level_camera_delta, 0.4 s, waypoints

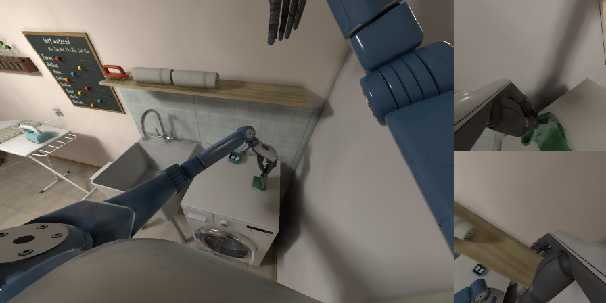R 167 53 670, 0 100 0, 34 0 94, 136, tips 21 -16 175, 30 148 177, 6 149 178, -18 150 173, -40 147 146. L 233 705 618, 9 100 -1, -96 9 27, 0, tips 23 -56 178, 31 -76 180, 5 -71 179, -18 -70 173, -39 -73 155. Camera 869, 0 67 75, 100 0 0

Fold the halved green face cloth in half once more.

R499500501500500500500 L446441487497500496501t503461483i497523491m501511494r500499500l500500500
